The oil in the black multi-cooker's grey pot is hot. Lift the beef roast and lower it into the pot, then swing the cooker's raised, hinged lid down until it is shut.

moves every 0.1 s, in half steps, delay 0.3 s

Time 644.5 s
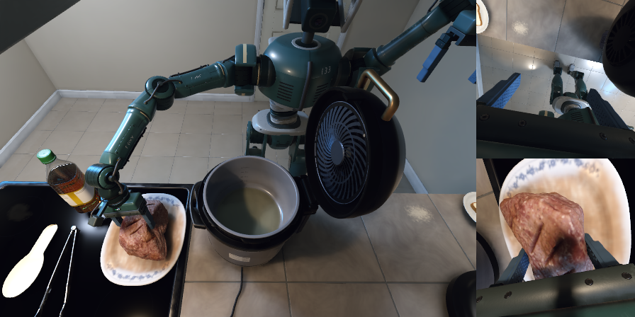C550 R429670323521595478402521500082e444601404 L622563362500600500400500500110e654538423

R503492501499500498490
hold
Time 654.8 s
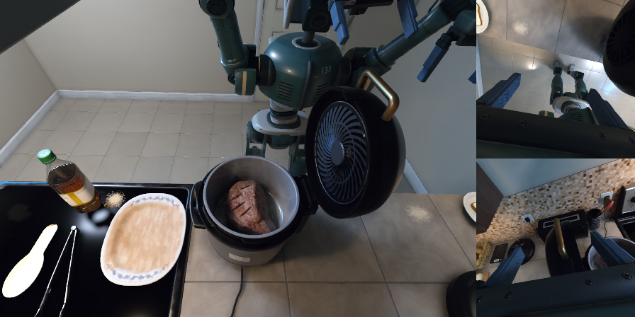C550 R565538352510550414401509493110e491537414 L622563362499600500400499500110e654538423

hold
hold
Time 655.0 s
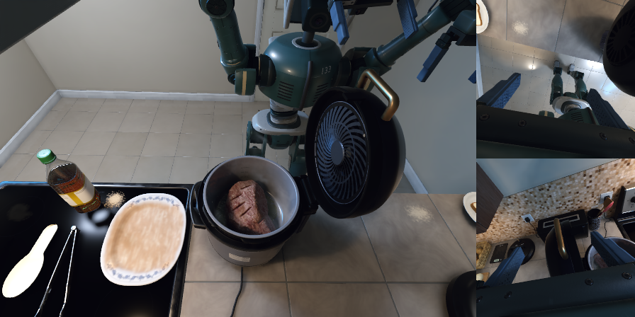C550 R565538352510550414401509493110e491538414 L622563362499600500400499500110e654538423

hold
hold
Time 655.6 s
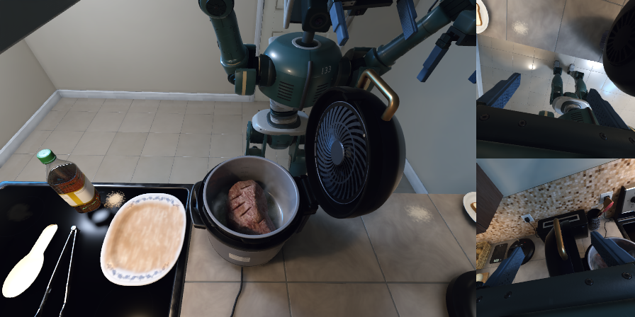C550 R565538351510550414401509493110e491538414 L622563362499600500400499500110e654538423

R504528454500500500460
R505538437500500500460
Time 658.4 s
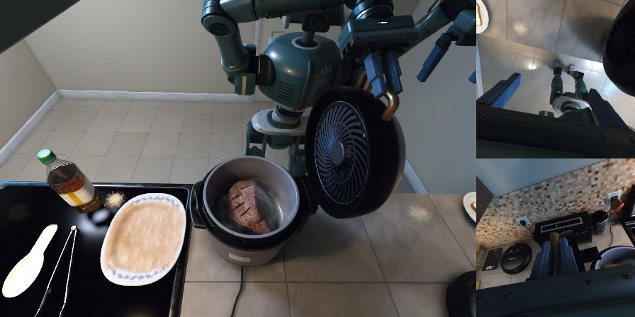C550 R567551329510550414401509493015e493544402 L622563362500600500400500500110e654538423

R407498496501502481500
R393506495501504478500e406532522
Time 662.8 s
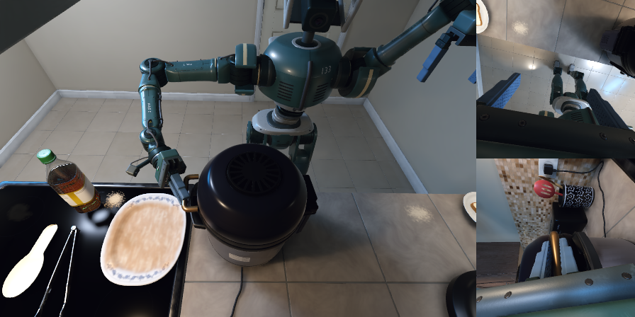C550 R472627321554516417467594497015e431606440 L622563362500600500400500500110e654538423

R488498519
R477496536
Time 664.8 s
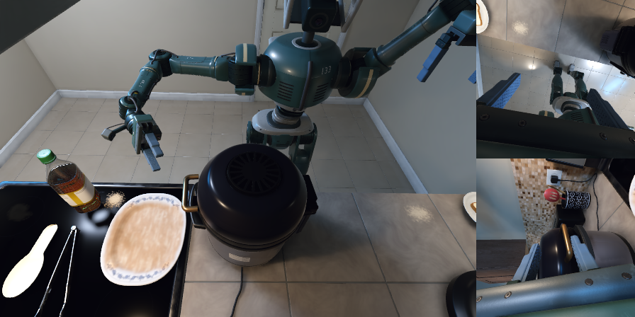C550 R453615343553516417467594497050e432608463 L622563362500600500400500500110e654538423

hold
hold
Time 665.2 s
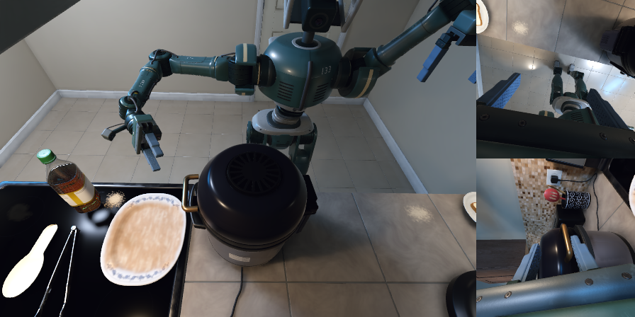C550 R453615343553516417467594497050e432608463 L622563362499600500400499500110e654538423

hold
hold
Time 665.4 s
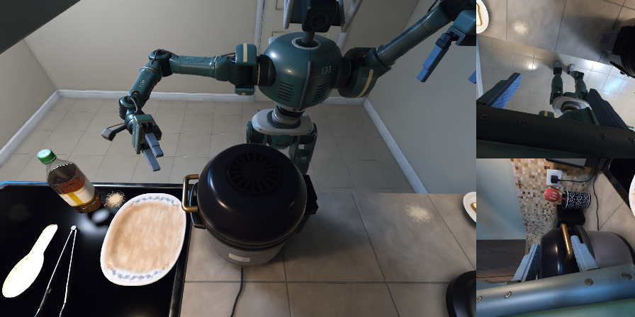C550 R453615343553516417467594497050e432608463 L622563362499600500400499500110e654538423

hold
hold
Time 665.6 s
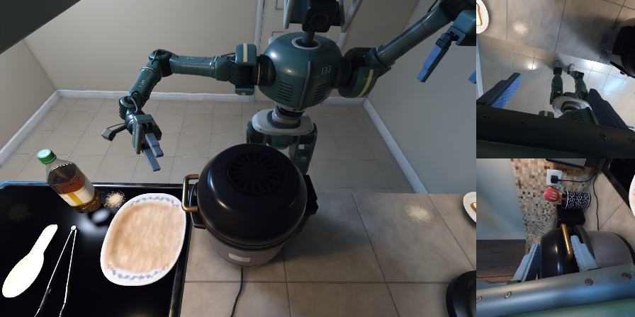C550 R453615343553516417467594497050e432608463 L622563362499600500400499500110e654538423

hold
hold
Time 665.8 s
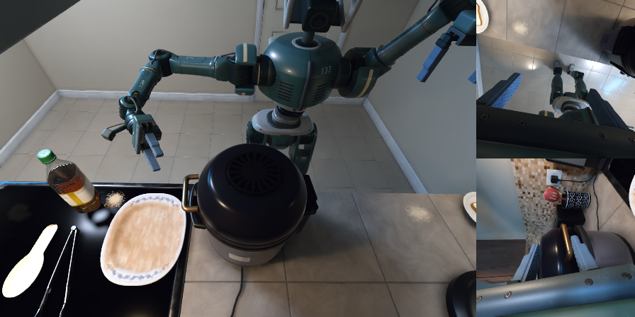C550 R453615343553516417467594497050e432608463 L622563362499600500400499500110e654538423

hold
hold
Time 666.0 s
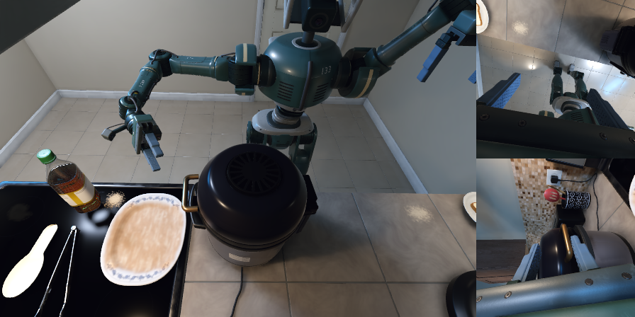C550 R453615343553516417467594497050e432608463 L622563362499600500400499500110e654538423

done
